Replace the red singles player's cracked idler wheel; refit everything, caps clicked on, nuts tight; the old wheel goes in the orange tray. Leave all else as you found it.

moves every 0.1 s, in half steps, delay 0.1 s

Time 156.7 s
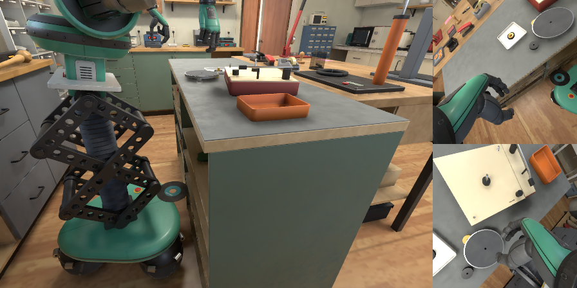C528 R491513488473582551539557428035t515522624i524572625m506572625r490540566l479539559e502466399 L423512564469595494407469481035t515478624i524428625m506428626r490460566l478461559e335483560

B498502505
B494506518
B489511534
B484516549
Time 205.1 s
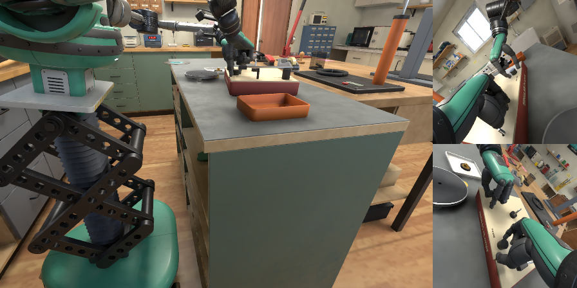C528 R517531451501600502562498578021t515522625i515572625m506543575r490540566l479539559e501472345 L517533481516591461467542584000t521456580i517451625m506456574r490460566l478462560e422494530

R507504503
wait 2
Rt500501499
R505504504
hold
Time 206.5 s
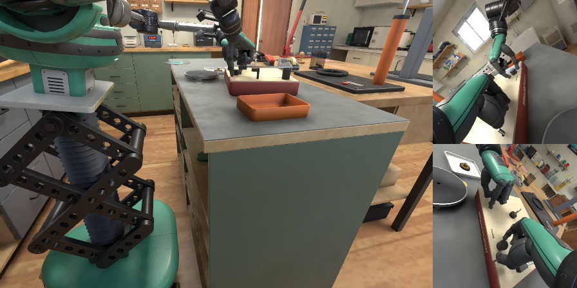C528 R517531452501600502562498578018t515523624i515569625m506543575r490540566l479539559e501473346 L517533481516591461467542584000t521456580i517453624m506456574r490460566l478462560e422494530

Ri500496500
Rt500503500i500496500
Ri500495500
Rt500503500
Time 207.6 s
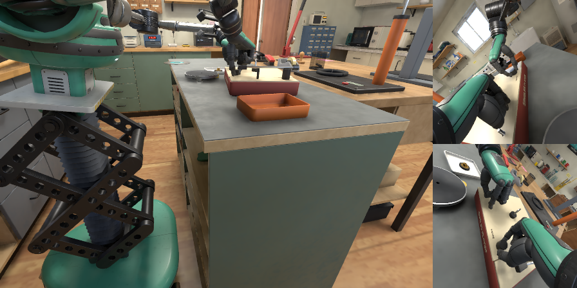C528 R518531451502600502562498578007t515530623i516561625m506544572r490540564l479539557e501473346 L517533481516591461467542584000t521456580i517452624m506456574r490460566l478462560e423494530

Rm500500497r500500497 Li499497500
R499500503m500500497r500500497l500500498 Li499497500
Rm500500497r500500497l500500498 Li499497500
R499498503 Li499497500
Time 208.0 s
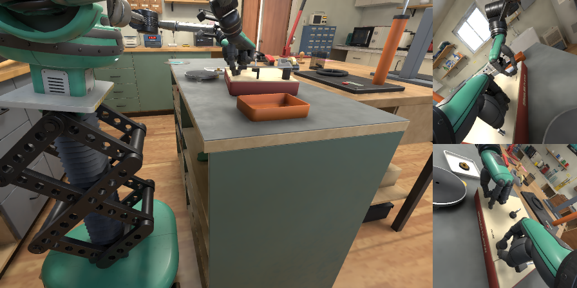C528 R518531451502600502562498578007t515530624i516560625m506544569r490540560l479540554e501473346 L517533481516591461467542584000t521456580i517451625m506456574r490460566l478462560e423494530

R499494503t504530487m500500497r500501498l500501498 Li499496500
R499492503
R499490503m500500497r500501498
R499488503 Li499496501
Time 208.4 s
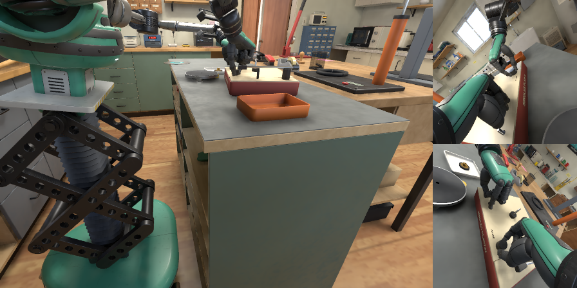C528 R518531451501600502562498578007t515530623i516561625m507544565r490541558l479540552e501473346 L517534481516591461467542584000t521456580i517451625m506456574r490460566l478462560e422494530

R501486504m500501498r499501499l500501499
R501484504
R501490502 Li499496501
Rt506529488r500502499
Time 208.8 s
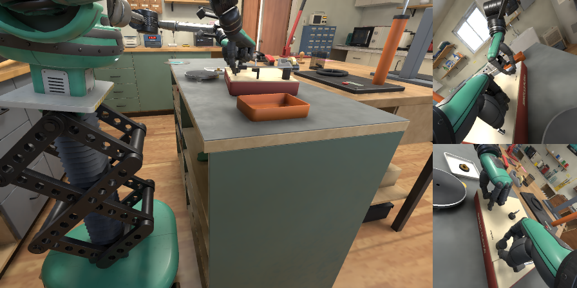C528 R517529451502600502562498578007t514531623i516560625m507545563r490541556l478541551e501472346 L517534481516591461467542584000t521456580i517450625m506456574r490460566l478462560e422494530

R504500502t503519493i504481491
Ri503485493
Rt500494504i498510505m500499512r500497510l501498508 Li499497500
Rt501498504i499506504l501498509
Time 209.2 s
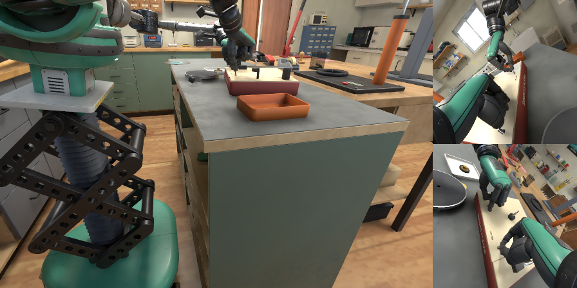C528 R517529452502600502562498578000t515540621i517549622m507545563r490543556l478541551e501472346 L517534481516591461467542584000t521456580i517449625m506456574r490460566l478462560e422494530

Rt500499503i499503503
R503498501t500494501i499508501l500500502
R503492501t500488500i499513500e498488497
R503484501t500485500i499517500
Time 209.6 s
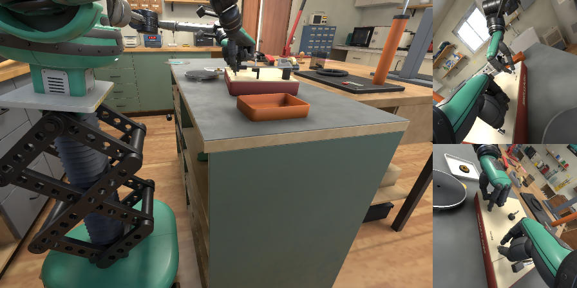C528 R517528452502600502562498578000t515536625i516556626m507544574r490540566l479539560e501472346 L517534481516591461467542584000t521456580i517450625m506456574r490460566l478462560e422494530

R503480501
R503480501
R504482502
R504486502
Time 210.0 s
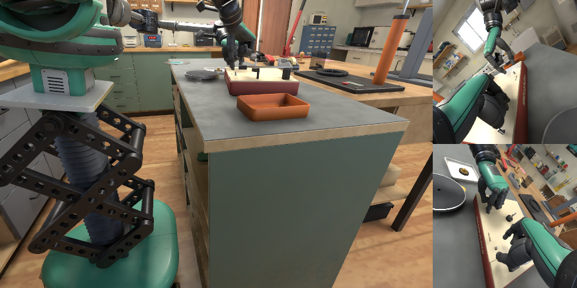C528 R517524451502600502562498578021t515522625i515572626m507544574r490540566l479539559e501469345 L517534481516591461467542584000t521456580i517450625m506456574r490460566l478462560e422494529

hold
hold
Li499496500
hold
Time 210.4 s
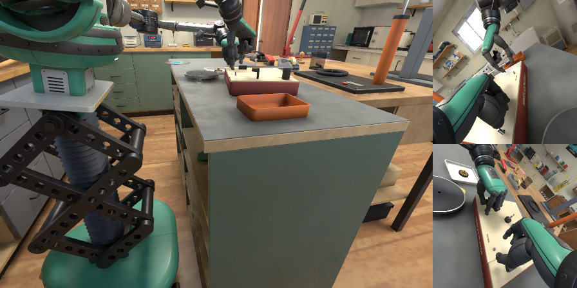C528 R517522452502600502562498578022t515521625i515572626m507544574r490540566l479539559e501468345 L517534481516591461467542584000t521456580i517450625m506456574r490460566l478462560e422494529

hold
hold
hold
hold
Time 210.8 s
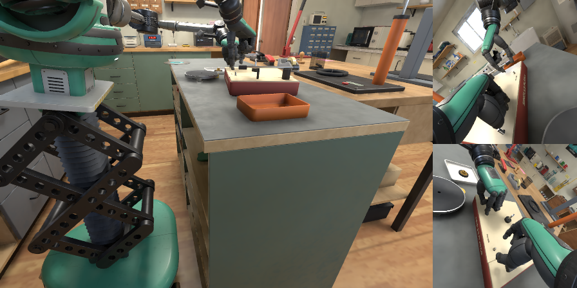C528 R517523452502600502562498578022t515521625i515572626m507544574r490540566l479539559e501468345 L517534481516591461467542584000t521456580i517450625m506456574r490460566l478462560e422494530

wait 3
Li499496501
hold
hold
R503486501 L501514497
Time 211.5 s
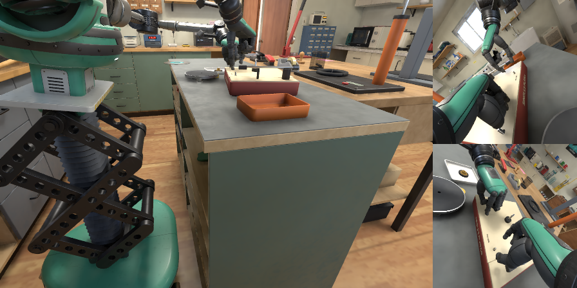C528 R517523452502600502562498578022t515521625i515572626m507544574r490540566l479539559e501468345 L517534481516591461467542584000t521456580i517449625m506456574r490460566l478462560e422494530

R503470501 L501504497
R504452502 L501494497i499496501
R504442499 L501484497i499496500
R508432487498504501500e491466494 L502472499i499497500
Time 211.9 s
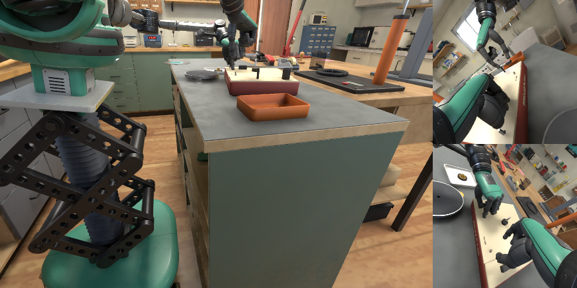C528 R518515452501600502562498578022t515521625i515572626m507544574r490540566l479539559e500466345 L517533481515591462466541585000t521456580i516448626m506456574r490460566l478462560e422494530

R518434473498510504500 L500462500i500502499
R532448454496518505500 L499446498i500503499
R545470438493526507500 L496432501501498502500i500501500
R552482431491528508500 L480424509505492504500i500498501
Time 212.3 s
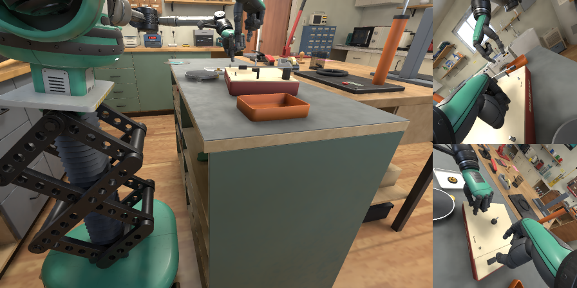C528 R522504445499600499569501572022t515521625i515572626m507544574r490540566l479539559e498461342 L517523481515591462466541585000t521456580i517453624m506456574r490460566l478462560e422491530

R552484428491530508500e490490471 L459428521511482505500i500499500
R552484428491530508500e489488469 L431452537518470509500
R550484427492530510500e490492471 L412478548522460514500
R552484428494528509500e493498476 L402492552524456517500
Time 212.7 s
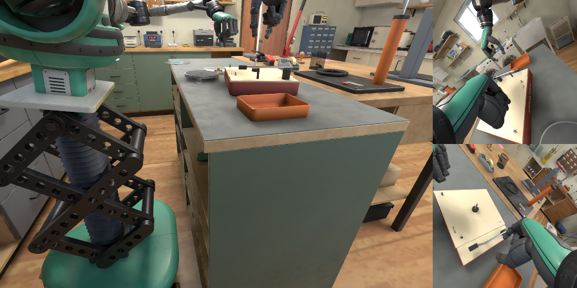C528 R534500430492600495583510555022t515521625i515572626m507544574r490540566l479539559e496459336 L507512487516595474451530582000t521456580i518455624m506456574r490460566l478462560e411485533

R554484427494528509500e493496478 L402496552522454519500i500498501
R554486427495530511500 L405496553520454523500
R552486428495530511500 L405496553519456524500
R554484427495530511500 L406496554518456526500i499498500e416490473
